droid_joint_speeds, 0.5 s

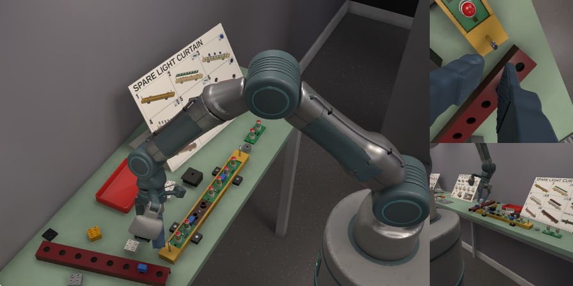R joints -16 43 96 22 49 -35, 550 221 86, -17 24 -96, -56 78 29, 21. Torso joints 245. Base. Camera 75 899 1276, 30 -64 -71, -91 -42 0

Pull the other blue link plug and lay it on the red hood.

[0.21, -0.08, 0.14, -0.48, 0.17, -1.25, 0.77, 0.000, 0.000, 0.000, 0.000]
